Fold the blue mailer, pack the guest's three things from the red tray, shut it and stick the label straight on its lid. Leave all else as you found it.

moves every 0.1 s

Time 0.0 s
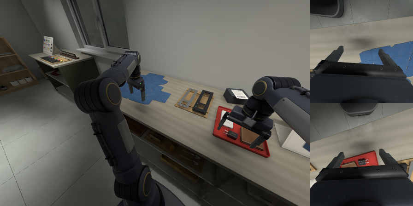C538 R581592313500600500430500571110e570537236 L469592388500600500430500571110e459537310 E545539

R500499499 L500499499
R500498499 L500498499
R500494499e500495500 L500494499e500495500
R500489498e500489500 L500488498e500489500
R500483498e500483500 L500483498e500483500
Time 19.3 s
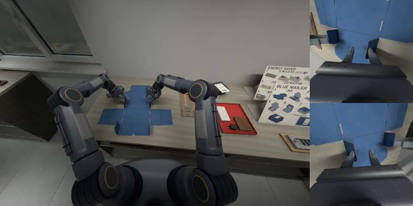C550 R482654394449586501414449501044e548573331 L439655394550586499414550501043e408575322 E500550

R474524499 L527523499e500514506
R479520498 L522519498
R484519497 L517520497
R490518498 L512518498
R494515499 L508515499
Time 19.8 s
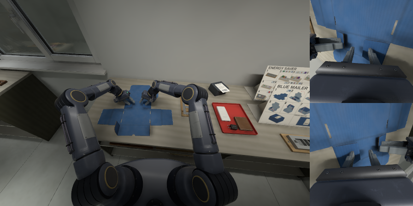C550 R472667393446584500416446502044e543581333 L449667393553585499415553501043e409580324 E500550

R497508499 L504508499
R499502499
R500498499 L501498499
R502494499 L499494499
R507485499 L494486499
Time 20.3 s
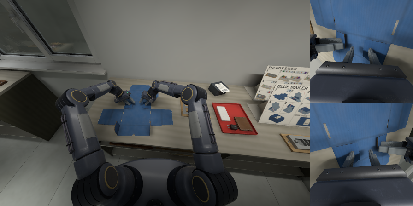C550 R472666392446584501416446502044e542582334 L449667393553585499416553501043e409581325 E500550

R513478499 L489478499
R517475499 L484475499
R520477498 L482475499
R524480499501500498500 L477480499500500502500
R528484498500500494500 L473484499500500506500
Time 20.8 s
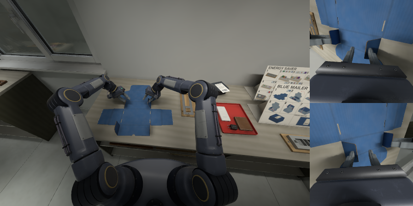C550 R482655392448585501415448502044e549574330 L439656393552585499415552501043e407576321 E500550

R532485496500499488500 L469486496500500512500
R537486491500499484500 L465485492501500516500
R541492479500500484500 L460492480500500516500
R544501468500500486500 L457501469500500514500
R547506463500500488500 L454506462500500513500
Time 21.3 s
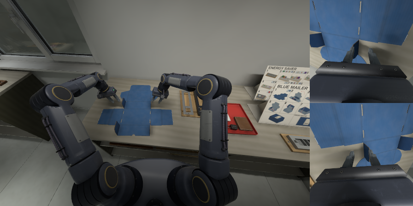C550 R502652383471596501404471501044e551560322 L419652384529596500404529502043e406565314 E500550

R545507462500500489500 L456506463500500512500
R546508462499500488500 L455507463500500511500
R545510463499500488500 L455510464500500511500
R539518471500500491500 L461517471500500509500
R533528478500500494500 L468527479500500507500
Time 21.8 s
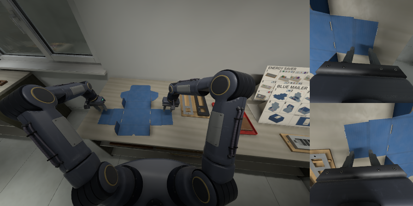C550 R521658367487599501401487501044e556549313 L399658369513599500401513502043e402557304 E500550

R525537488 L477537489
R517539495499500498500 L484539495
R509531499 L491531498
R503519499 L497518499
R501507499 L501507499
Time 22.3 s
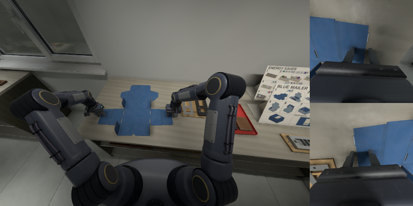C550 R529673364491600500400491502044e556555318 L391673366510600500400510502043e398565307 E500550

hold
hold
R497502498 L506502499
R493502498 L510501499
R489501498500500501500 L514501499
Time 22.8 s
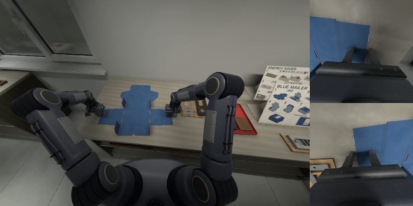C550 R528674364492600500400492502045e555555318 L392674366508600500400508501044e399564308 E500550

R487501498 L514501499
R491501499 L511500499
R494500499
R494497499 L508496499
R494493499 L508492499
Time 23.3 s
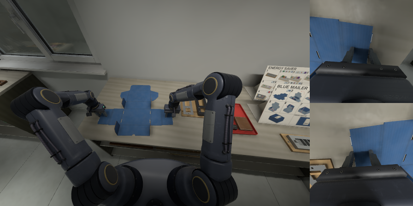C550 R527673364492600500400492502046e553555318 L394673366508600500400508501045e400563307 E500550

R493487499 L509487499
R492482499 L510483499
R489478499 L513479500
R485476499 L516477500
R480475500 L522475500
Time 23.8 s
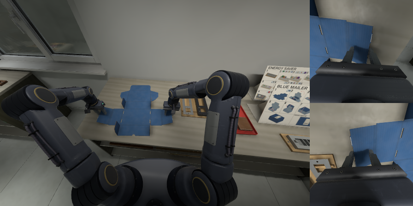C550 R525665364492600500400492502047e554551314 L395665366508600500400508501045e402558305 E500550

R476477500 L526477500
R471480500 L531481500
R468485499 L533487500
R467491499 L534492500e506495498
R470495498500499503495 L532496499500502497503
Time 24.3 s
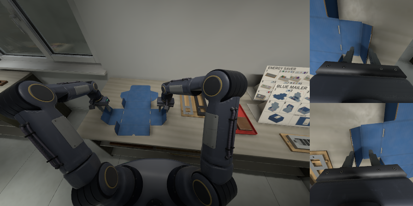C550 R512654365492600500400492502045e548547312 L408654367507600500400507501044e407552302 E500550

R477490493500499502500 L530492499500505498500
R484485485500500501487 L527488498500510499508
R487486472500500500500 L528490496501515500500
R484493462500500499492 L530496495501518501504
R482500456 L533503495501520501500
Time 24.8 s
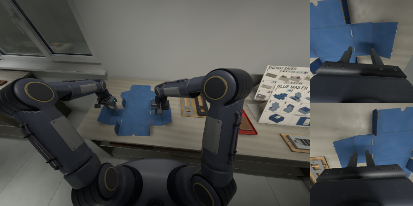C550 R504649354493600500400493502024e545542305 L421651365507600499402507520056e411548300 E500550

R482503458500500498491 L532505496501520502505
R482503457500500498500e489491486 L532505495501520502500
R482503457500500497493e488492486 L532505496501520502505
R483502457500500498500 L532506496501520502500
R483503458500500498494 L531508496501519502504
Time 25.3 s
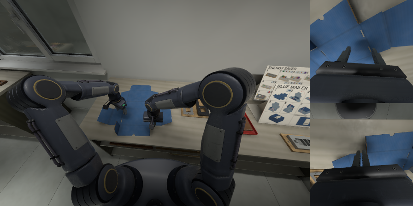C550 R493651331497600500400497502000e538537296 L438655363502600499418502557070e415549304 E500550

R484510463500500498500 L531516496501519502500
R487519471500500498500 L527525497501517502500
R492529483 L519538497501511502500
R497532496 L508544498501505501500
R500522505 L502537499500501500500
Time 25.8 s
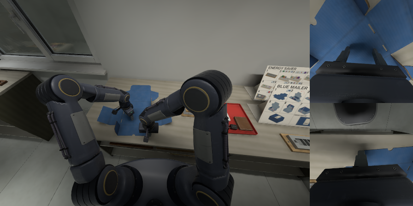C550 R489662321500600500400500502000e527540296 L448669362499600500431500572070e421555314 E500550

R501508508 L500524500
R501495507500500500500 L500510499
R501490508 L500509499
R500486511
R500483515
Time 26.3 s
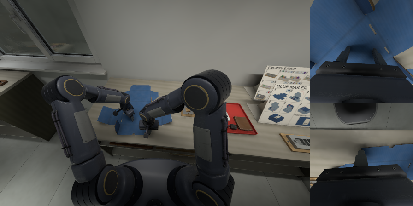C550 R489660326500600500400500502000e528541299 L448673363500600500431500572070e421558317 E500550

R499481522
R499480529
R498483535
R499489539
R499497540
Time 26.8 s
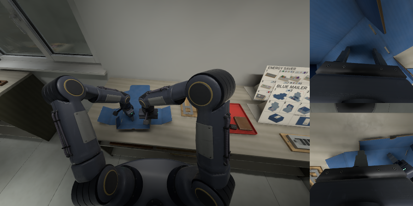C550 R488652341500600499400500502000e532541302 L448673363500600500430500572070e421558317 E500550

R499502540501500500510
R500499543500500500507
R501493545500500500515
R502492550
R501494550500500500526
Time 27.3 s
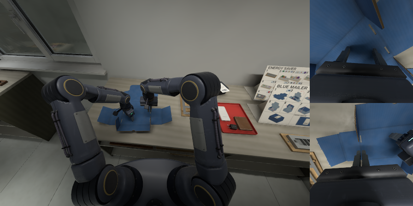C550 R488649364500600499400500502004e531549311 L448673363500600500430500572070e421557317 E500550

R501498549499500500500
R502498549499500501529
R503498550
R502499548499500500508
R501508542
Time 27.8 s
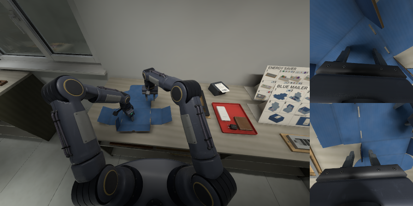C550 R489649389500600496400500502044e527567324 L448673362500600500430500572070e421557316 E500550

R501519533
R501530520
R500533507
R500524501
R500509500
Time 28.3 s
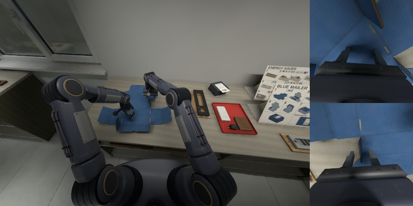C550 R490662396500600496400500502044e524582331 L448673362500600500430500572070e421557316 E500550

hold
hold
hold
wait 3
R500499501500499500476
R500499503500498500460
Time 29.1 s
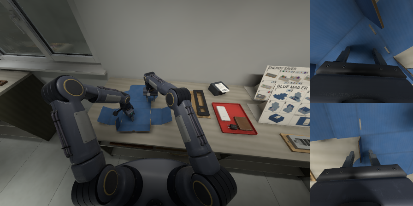C550 R489662397500600497400500501044e524582331 L448673362500600500430500572070e421557316 E500550

R500499503500498500460
R500500501500499500462
R500500499
hold
hold
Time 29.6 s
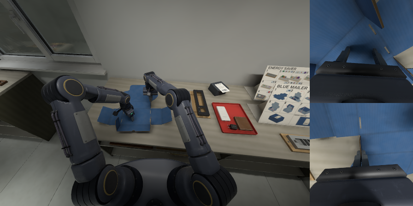C550 R489662397500600497400500500002e523584331 L448673362500600500430500572070e421557316 E500550

hold
hold
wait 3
R501497496501500500500
R501494493502500500500
R501492489502500500500
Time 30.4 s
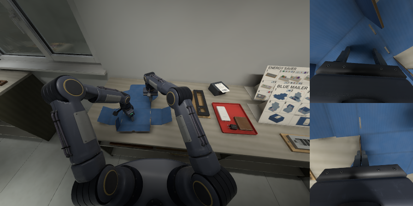C550 R489661397500600499400500500002e524580330 L448673362500600500431500572070e421557316 E500550

R500490486501499500500
R499489482502499500500
R499489478503499500500
R498490474503499500500
R498493472503499500500
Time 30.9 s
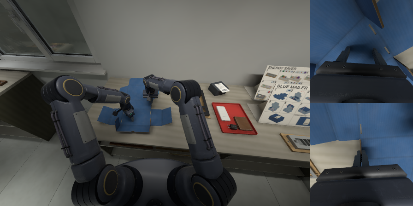C550 R490658389500600508400500501003e526566324 L448673362500600500432500574070e421557316 E500550

R497497471503498501500
R497501471502498501500
R497506471502498500500
R498510472502498499500
R498515473502498500500
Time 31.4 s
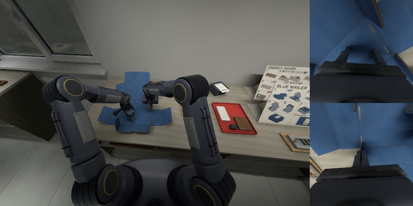C550 R490658377500598519400500502003e526555316 L448674362500600500432500574070e421557317 E500550

R498519476502498500500
R498522479
R498524484499498499500
R498524490
R498523494 L498506499500498500496
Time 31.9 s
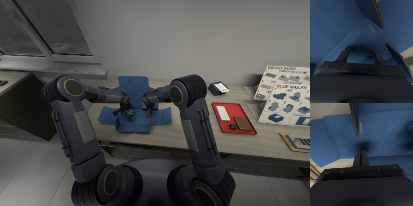C550 R490666370500598522400500501003e522553313 L448673363500600500432500573070e421558317 E500550

R498517498 L498491496500505500500
L497473493500512500492
L498456493500516500500
L499453491500517500495
L498454491500518501500
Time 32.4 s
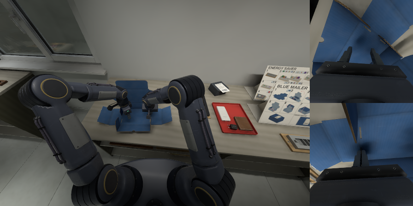C550 R489668369500598522400500500002e522554312 L447657359500600500451500587057e418550307 E500550

L496459490500518500500
L491468486500518500500
L485479482500518500496
L480490478500518500500
L476497475500518500500
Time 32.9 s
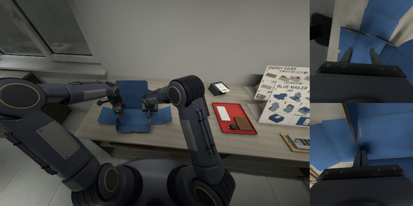C550 R489668369500598522400500500002e522554313 L440645351500600500481500598053e413543293 E500550

L474501474500517500500
L475501475500516500500
L484501484499511500500
L495500494
hold
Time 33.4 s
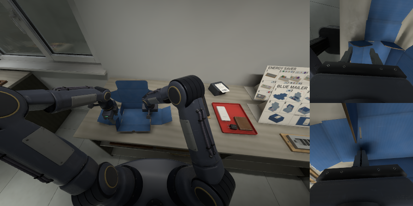C550 R489668369500598522400500500002e522554313 L431646343500600500500500600053e409540284 E500550

hold
hold
hold
L501499499
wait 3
L501511499
L501520499
L500520500
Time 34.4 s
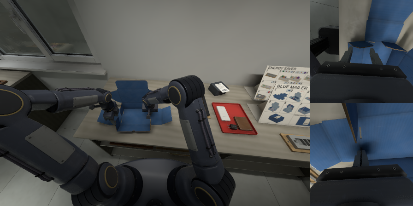C550 R489668369500598522400500500002e522554313 L431649343500600500500500600053e409542287 E500550

L500511502
L500503507
L501498513e497506509
L501497519e497507511
L500498523e498509515
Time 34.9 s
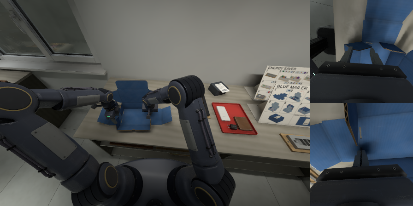C550 R489668369500598522400500500002e522554313 L431652346500600499500501600054e408544292 E500550

L501501526501500500497e499511517
L501504527e499512519
L501507527e500514521
L500510527
L500514522
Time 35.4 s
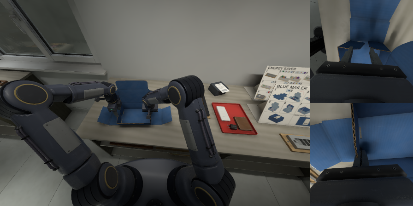C550 R489668369500598522400500500002e522554313 L431652361500600499500501600051e408551301 E500550

L500515516
L503512507
L505510501
R501505499499500500500 L505508499
hold
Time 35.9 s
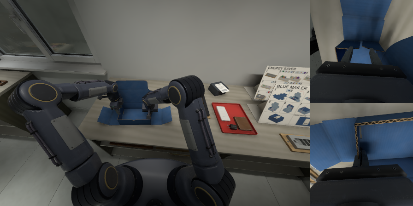C550 R489668369500598522400500500002e522554313 L432655366500600498500502600051e409554306 E500550

L502508498502499500500
hold
hold
R501505498499500500534
hold
hold
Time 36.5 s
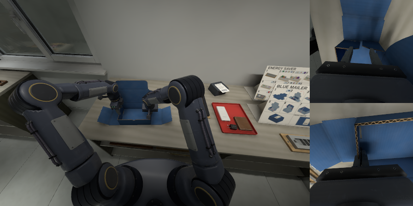C550 R489668369500598522400500500002e522554313 L432655366500600499500501600051e409553306 E500550

hold
hold
hold
hold
R501490492
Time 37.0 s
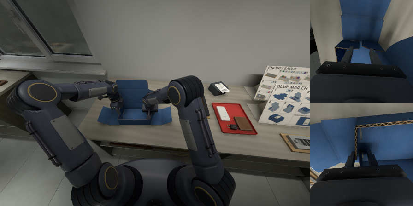C550 R489669369500598521400500500036e522555313 L433655366500600500500500600050e409553305 E500550

R500479482 L500508496499500500503
R493476482
R484480489
R487473496
R499460500500500501491e518485489
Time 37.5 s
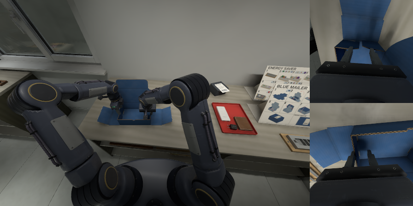C550 R485658363500598521400500500036e522548306 L433654366500600500500500600052e409553305 E500550

R521466502498499505500
R541484503495499509482
R552500503493499511500
R554505503492499512491
R555508502492498513500
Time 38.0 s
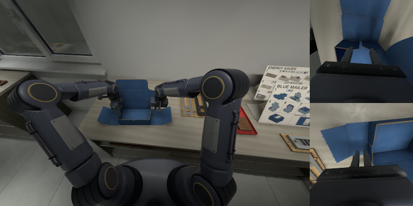C550 R504650364485598513401485499009e547544307 L432654366499600500500500600052e409553305 E500550

R556508502492498513491
R555507502493499513500 L500508496
R553507503493499513500
R547515502495499515500
R537526500497499518500
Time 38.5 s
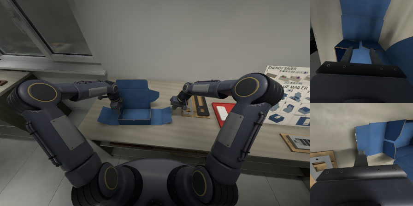C550 R531655366461592500408461500000e576552309 L432654366499600500500500600052e409553305 E500550

R519535499499500520500
R500538499500500521500
R475527499500500520500
R455511499500500517520
R457495499501500511500
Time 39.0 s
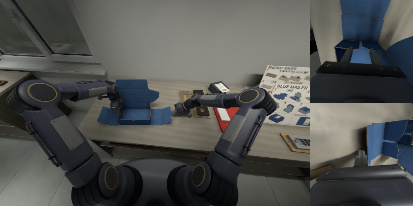C550 R529669365434575499425434500000e592572315 L432654366499600500500500600052e408553305 E500550

R473485499501500505540
R480482498500500501538
R477480498500499500540
R475478498500500500532 L501507497500500499500
R472479498500500500527
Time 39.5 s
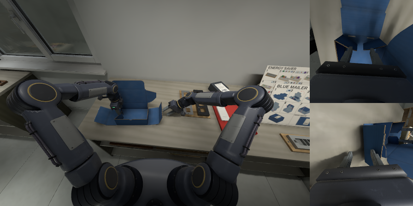C550 R516662366429571500429429499056e588568315 L432655366499600501500499600054e408553305 E500550

R464479499
R455481499
R454486499
R458490498
R464494498
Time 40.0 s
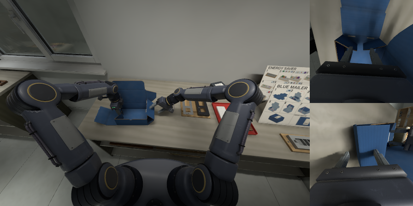C550 R496653366429571500429429500076e577563319 L432655366499600501500499600053e409553305 E500550

R469495499
R477499501502500495500
R485503503504501488500
R492505504506502483497
R496506505506502481500
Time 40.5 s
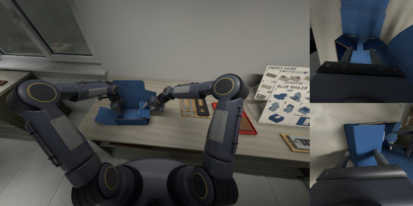C550 R484653366440580504420440498076e561558319 L432655366499600501499499600053e409553305 E500550

R498506506506502481500
R498506506507502481500
R499507506507502481500
R499507506507502481492
R500510506507503481500
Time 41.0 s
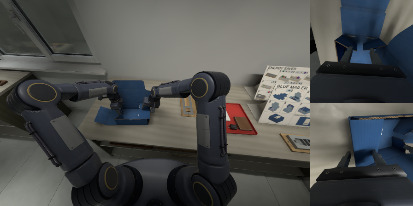C550 R483655369466593514406466495067e537550313 L432655366499600501499499600053e409553305 E500550

R502514507507504481493
R503518508507504481500
R508526510507505481481
R514534513508505485500
R521541516510504487473
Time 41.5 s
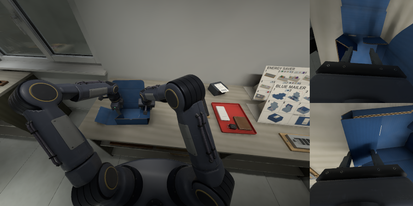C549 R481656374491595529400492497057e518550308 L433655367500600501500499600051e409554307 E500550

R525548512506504487500
R500502503498500500500 L500501503499500500500
R500502503495501500510
R499503503
R500506496500500494507
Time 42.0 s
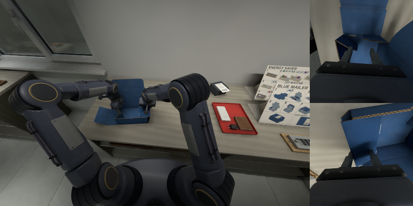C550 R481655374486594531401487497050e521548305 L433654366500600499499501600054e409553305 E500550

hold
R500504496
hold
hold
L500501499501500500500
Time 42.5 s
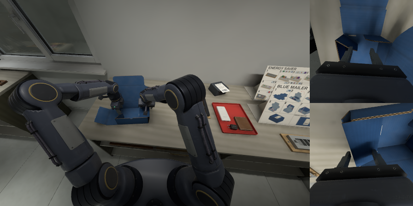C550 R481656374490594532400491497067e518549305 L433655366500600500500500600053e409553305 E500550

hold
hold
hold
R503503498499500499492 L497496498
L492491498501499500500
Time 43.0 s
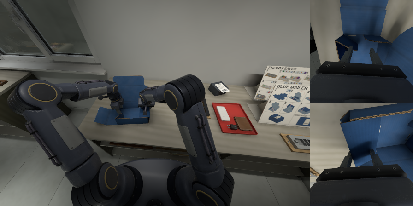C550 R481656374490594532400491497052e518549304 L433654366500600500500500600053e409553304 E500550

L484491497501497500500
L479495497501496500500
L484502499
L494509501
L500512501
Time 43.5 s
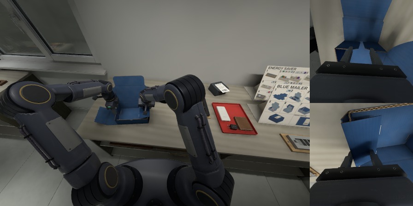C550 R481656374490594532400491497052e518549305 L426653366500600501496499600053e407552302 E500550

R502503499499499499500 L501512499
R499505503498497498500 L503514498
R495507507497495497500 L505515498
R495510507498497496500 L505515498
R496513505499500495500
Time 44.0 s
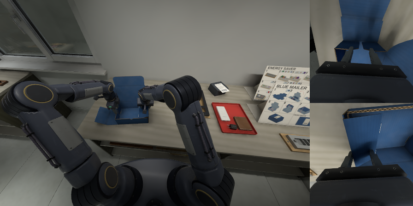C550 R479657376492595529400494492051e516552308 L426654368500600502496498600049e407553304 E500550

R498517503501502493500 L502514498499500500503
R501520504502502492500
R501520503501502493500
R501507501501501497500
R500501499500500500497
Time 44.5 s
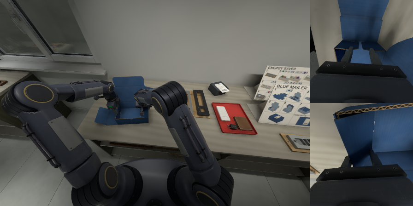C550 R478662377502595531400504495050e508557307 L427654368500600503496497600050e407553304 E500550

R500500499500500500496
R500500499500500500509
hold
hold
hold
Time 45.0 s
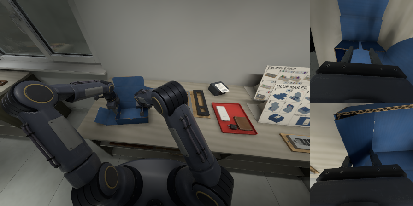C550 R478663377501595531400503495050e508556307 L426654368500600503496497600050e407553304 E500550

hold
hold
R500507504501500501490
R501514509503500501490
R504518508503501499490
R504516503502501497490
